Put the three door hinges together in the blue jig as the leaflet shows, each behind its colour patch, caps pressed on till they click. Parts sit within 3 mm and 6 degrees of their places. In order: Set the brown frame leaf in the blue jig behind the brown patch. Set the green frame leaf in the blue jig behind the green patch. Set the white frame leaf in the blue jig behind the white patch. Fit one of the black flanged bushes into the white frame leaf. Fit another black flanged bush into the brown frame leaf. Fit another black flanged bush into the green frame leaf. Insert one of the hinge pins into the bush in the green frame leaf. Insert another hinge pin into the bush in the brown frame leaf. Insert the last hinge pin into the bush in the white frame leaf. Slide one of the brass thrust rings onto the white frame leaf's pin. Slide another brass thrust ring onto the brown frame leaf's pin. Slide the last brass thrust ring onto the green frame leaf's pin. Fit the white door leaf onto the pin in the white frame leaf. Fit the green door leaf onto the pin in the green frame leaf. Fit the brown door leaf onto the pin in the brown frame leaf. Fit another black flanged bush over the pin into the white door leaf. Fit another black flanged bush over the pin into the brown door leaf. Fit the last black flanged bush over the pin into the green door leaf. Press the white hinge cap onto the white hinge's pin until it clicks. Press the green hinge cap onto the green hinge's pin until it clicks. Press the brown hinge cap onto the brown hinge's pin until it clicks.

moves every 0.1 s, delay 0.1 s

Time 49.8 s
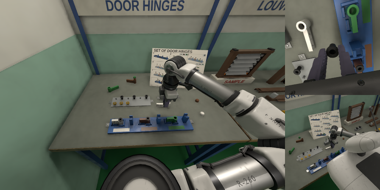C544 R534601337501600502504502400023e586558264

R526505475e500491458
R515507485
R506505494
hold
hold
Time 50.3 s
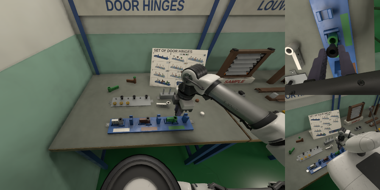C544 R545603326501600502504501400023e587557245

R500500500
R501501500
R501506501499500500500
R501512501498500501500
R500513501
R500511501
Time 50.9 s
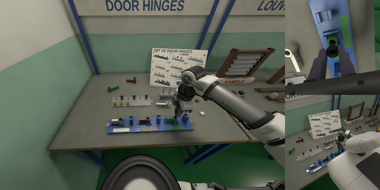C544 R546606326500600500504500400023e587558246

R500508500
R500507500
R500507500
R500508500
R500509500
